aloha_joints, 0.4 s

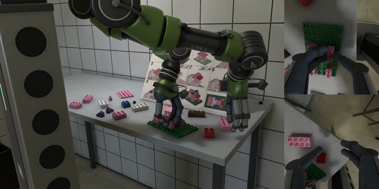R joints 28 -12 87 42 -74 85, 368 -297 803, 0 0 -100, -57 -82 0, 42, tips 0 -30 146, 12 29 146, -12 29 147. L joints -53 11 56 28 -91 47, 277 -110 774, 8 0 -100, -100 0 -8, 9, tips 0 11 144, 12 -16 146, -12 -16 146. Torso joints 786. Base. Camera -265 -711 1138, 56 77 -31, 80 -60 -6
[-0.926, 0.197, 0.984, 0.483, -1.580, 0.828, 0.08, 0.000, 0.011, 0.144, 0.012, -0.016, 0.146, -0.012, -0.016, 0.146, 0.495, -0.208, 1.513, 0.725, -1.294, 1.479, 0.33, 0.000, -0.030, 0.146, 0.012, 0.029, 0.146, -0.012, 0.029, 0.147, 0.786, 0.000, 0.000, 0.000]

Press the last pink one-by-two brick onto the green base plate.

[-0.924, 0.214, 0.931, 0.483, -1.548, 0.810, 0.00, 0.000, -0.009, 0.134, 0.012, 0.002, 0.138, -0.012, 0.002, 0.138, 0.496, -0.208, 1.512, 0.725, -1.295, 1.478, 0.33, 0.000, -0.030, 0.145, 0.012, 0.028, 0.147, -0.012, 0.030, 0.147, 0.786, 0.000, 0.000, 0.000]
